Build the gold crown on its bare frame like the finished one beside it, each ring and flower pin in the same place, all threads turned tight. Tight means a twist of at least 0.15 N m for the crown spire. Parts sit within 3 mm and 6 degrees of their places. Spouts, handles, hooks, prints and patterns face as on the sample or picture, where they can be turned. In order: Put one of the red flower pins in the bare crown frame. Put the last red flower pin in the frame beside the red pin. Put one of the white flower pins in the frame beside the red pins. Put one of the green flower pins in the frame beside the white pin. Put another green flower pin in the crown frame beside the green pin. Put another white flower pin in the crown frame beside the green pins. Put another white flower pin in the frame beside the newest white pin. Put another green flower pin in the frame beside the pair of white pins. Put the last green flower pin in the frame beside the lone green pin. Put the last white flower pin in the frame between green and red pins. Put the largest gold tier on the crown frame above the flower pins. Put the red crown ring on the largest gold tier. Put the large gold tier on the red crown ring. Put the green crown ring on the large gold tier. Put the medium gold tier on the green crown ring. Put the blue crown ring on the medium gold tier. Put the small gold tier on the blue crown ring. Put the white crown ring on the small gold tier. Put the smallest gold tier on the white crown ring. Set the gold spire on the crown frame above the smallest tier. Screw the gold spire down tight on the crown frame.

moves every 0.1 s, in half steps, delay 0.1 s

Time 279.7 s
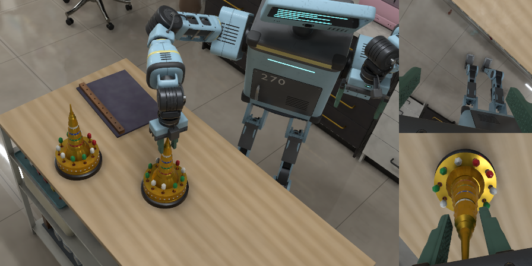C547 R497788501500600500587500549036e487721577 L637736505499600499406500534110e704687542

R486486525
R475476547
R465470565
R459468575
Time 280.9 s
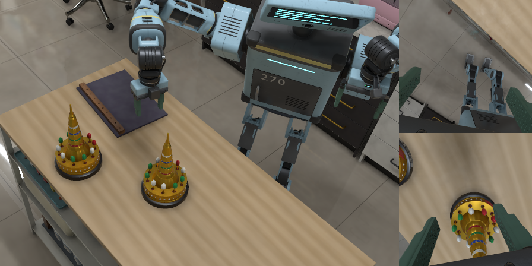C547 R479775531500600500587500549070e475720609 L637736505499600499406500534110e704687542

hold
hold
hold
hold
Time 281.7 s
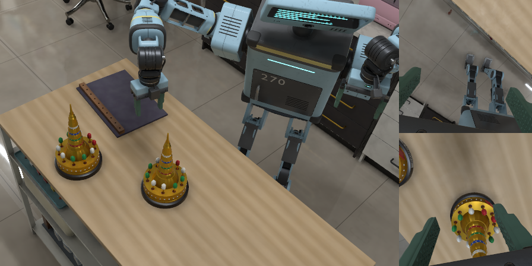C547 R479775531500600500587500549070e475720608 L637736505499600499406500534110e704687542

done
